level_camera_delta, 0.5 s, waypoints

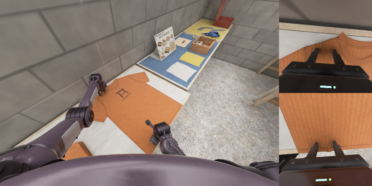R 110 690 141, 0 100 0, 65 0 76, 49. L -348 689 535, -11 99 10, 65 0 76, 49. Base. Head 0 52. Camera 705, 0 79 61, 100 0 0

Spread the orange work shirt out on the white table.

R500502500500500500493 L500504499499500500494 B500500500 E499500
